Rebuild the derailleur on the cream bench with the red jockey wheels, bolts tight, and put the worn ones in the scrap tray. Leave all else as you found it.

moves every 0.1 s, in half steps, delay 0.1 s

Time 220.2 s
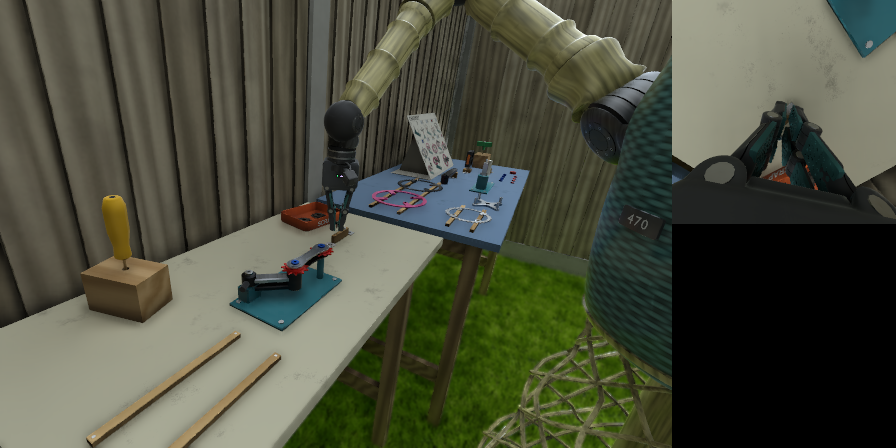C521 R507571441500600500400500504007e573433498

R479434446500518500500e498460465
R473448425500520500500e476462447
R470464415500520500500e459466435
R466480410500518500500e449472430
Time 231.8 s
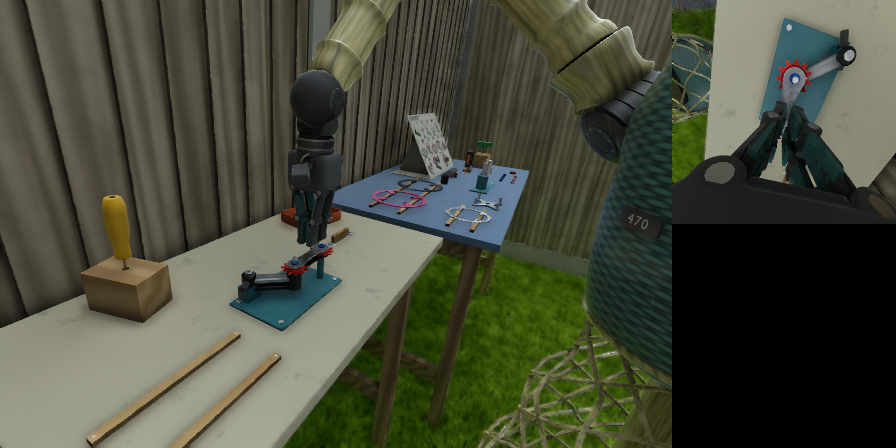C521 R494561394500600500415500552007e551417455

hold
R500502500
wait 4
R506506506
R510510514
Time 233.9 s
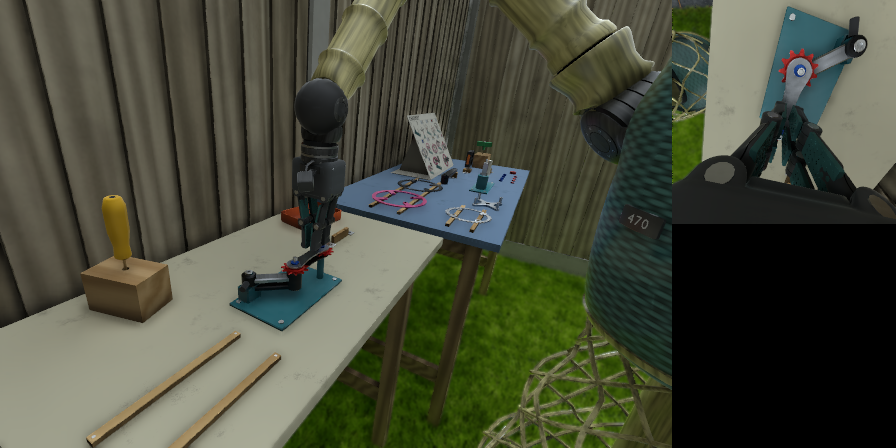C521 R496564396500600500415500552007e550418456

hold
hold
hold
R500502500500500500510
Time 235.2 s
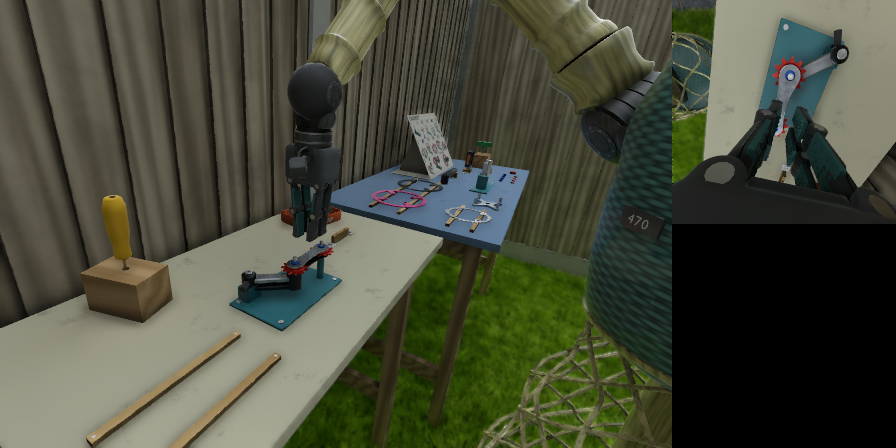C521 R492557395500600500414500551024e552417457

R410452473500490500526e476516490
R406454472500490500500e470520484
R408454473500492500500e468522478
R408454473501492502500e467522472
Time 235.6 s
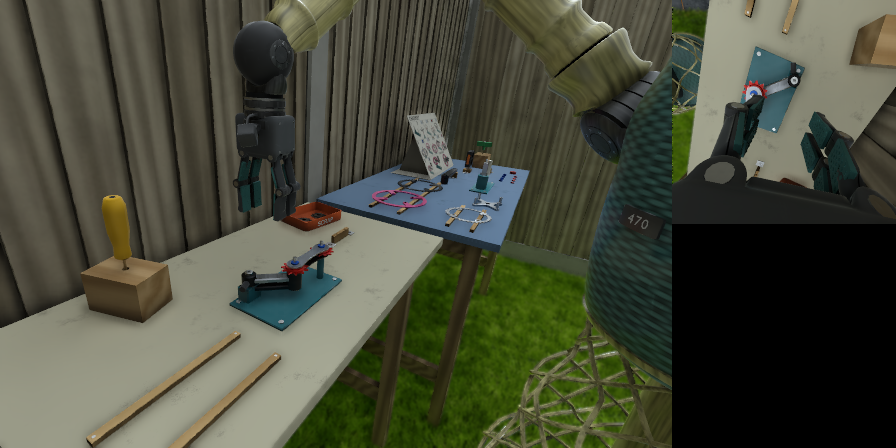C521 R472545389500600500410500545060e548421456

R406456472501490502500
R408456472500490500500
R408456472500492500500
R408458473501492502500e463528459
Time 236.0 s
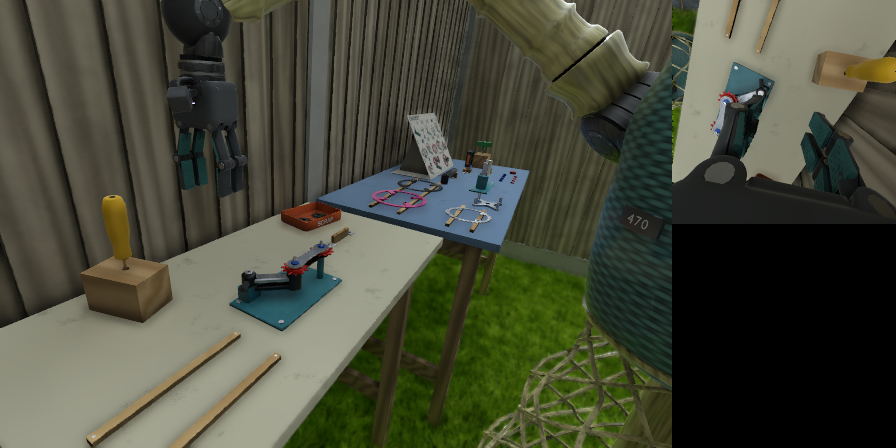C521 R451534383501600500408501538060e540426448

R408458473501492502500e462532457
R411460475501492502500e460534451
R420470476501490502500
R428482478499490502500
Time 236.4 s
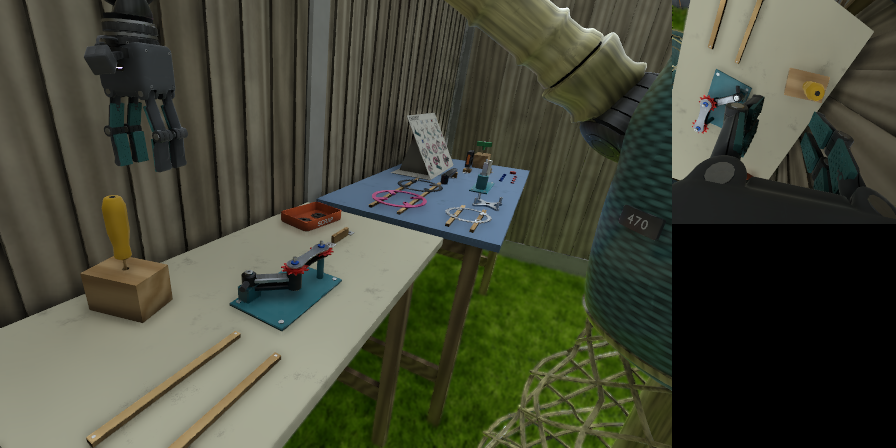C521 R431525377501600500405501532060e530434438

R443500484499492502500
R457516488501494502500
R474522491
R491520497501498502500
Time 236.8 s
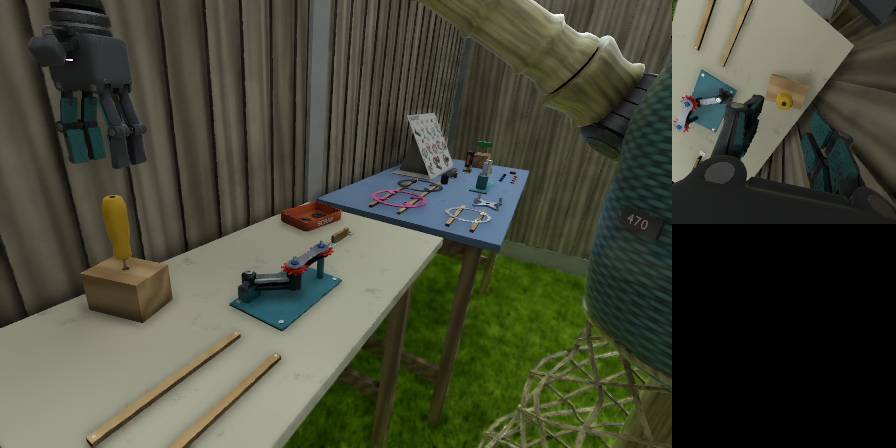C521 R420525373501600500404501526060e523442429

R500510500
hold
hold
hold
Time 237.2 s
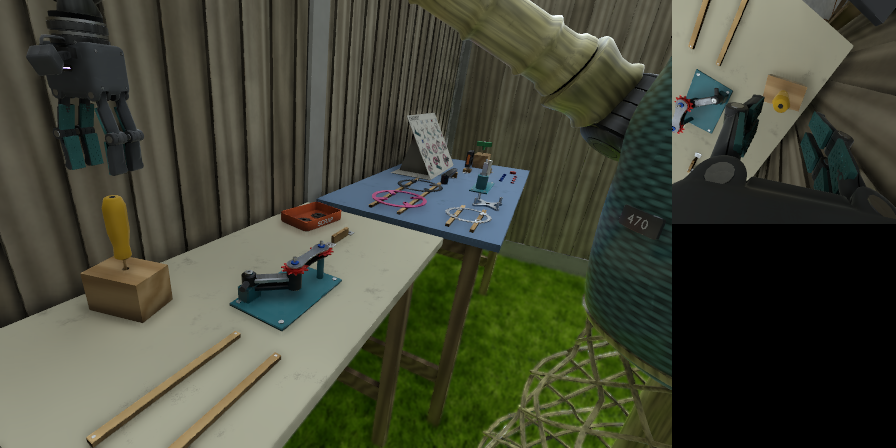C521 R419527373500600500403500526060e522443428

R500526494502500499500
R499548490504502499500
R499564490506502498500
R501566496e486526494
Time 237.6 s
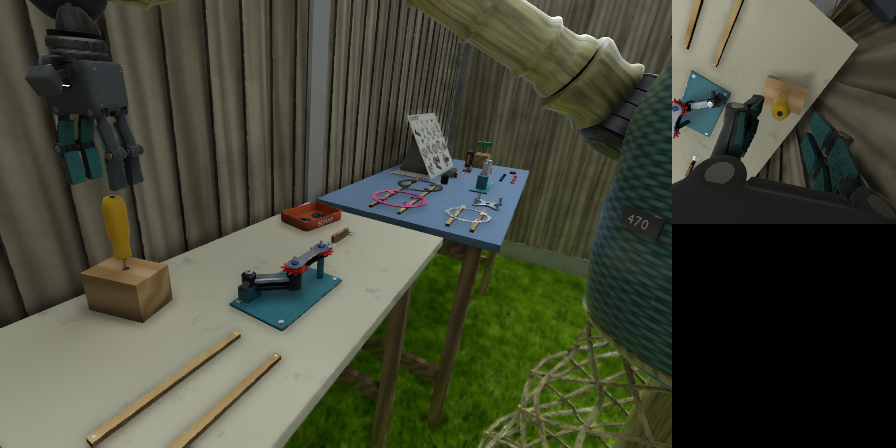C521 R419534371501600502404500526060e521445426

R502558499e486526502
R501552504500500500500e490520503
R501548502e492518500
R500540500e494514500
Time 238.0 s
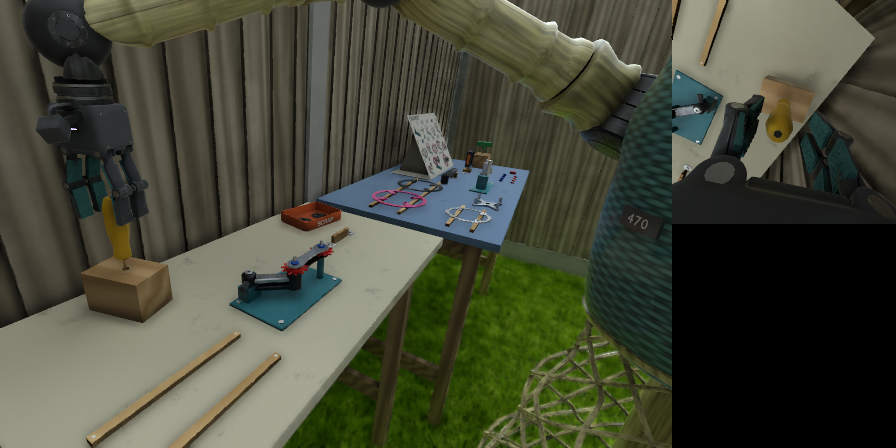C521 R419546372501600503404500527060e518451426

R502524499e496508501
hold
hold
R500500500500500500460
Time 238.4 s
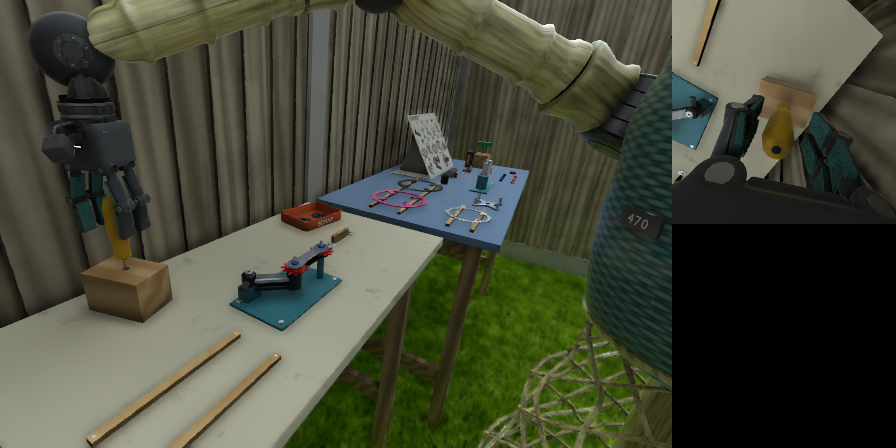C521 R419550372501600503404500527060e517453426

R500500500500500500460
R500502500500500500460
R500502500500500500465
hold
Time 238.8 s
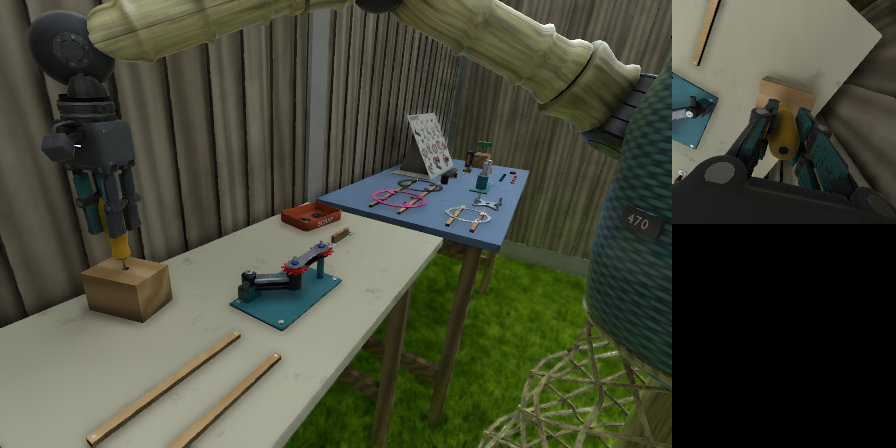C521 R419550372501600503404500527024e517453426

hold
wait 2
R501490504496500501500
R502476506494500502500
R504456505
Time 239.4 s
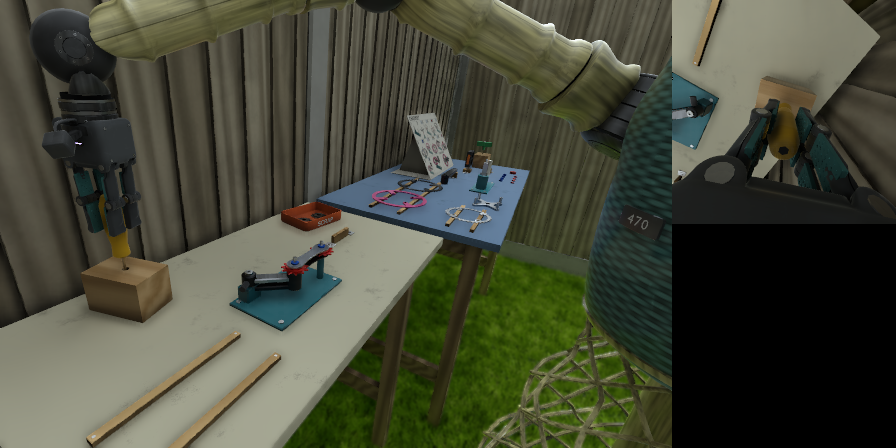C521 R419549372501600501404500527024e518453427

R502444501498500501500
R499434498
R504434499500498500500
R528444508500492500500e524464524
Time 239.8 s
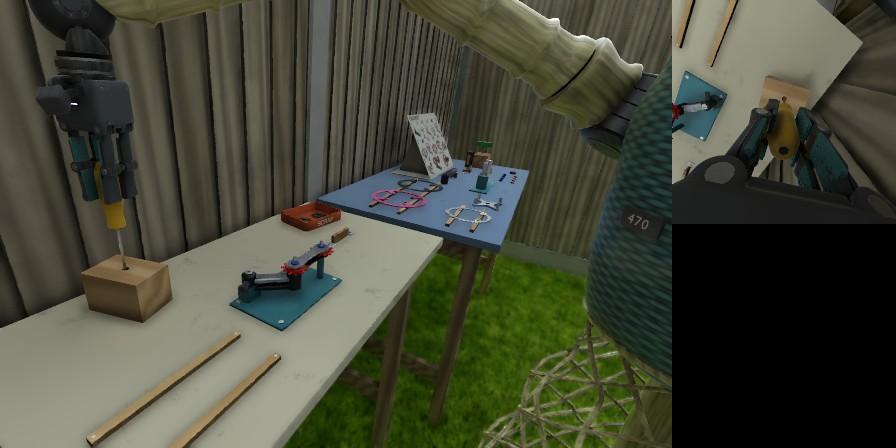C521 R419536373500600500404500526024e520447428

R551456518500486500500e535456546
R568474525500476500500e541454559
R579486526499468498500e543458566
R588494528499468498500e549462571
